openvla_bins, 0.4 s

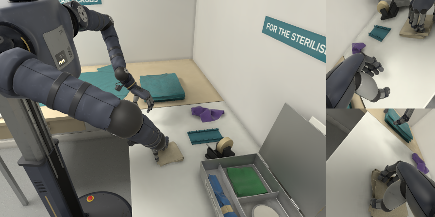R -26 210 1017, 7 79 61, 3 -62 79, 49, tips 15 12 125, 21 75 126, 4 77 126, -13 71 122, -27 73 109. L -108 5 1176, 2 83 55, -98 -11 19, 41, tips 16 -19 124, 21 -75 125, 3 -75 125, -13 -76 121, -27 -78 109. Base. Camera 1611, -1 -83 -56

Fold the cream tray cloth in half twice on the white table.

127 115 118 128 132 130 156 128 123 128 128 137 128 128 135 128 128 138 128 128 141 128 128 128 128 128 128 128 110 128 128 128 128 128 128 128 128 128 128 128 128 128 128 128 128 128 128
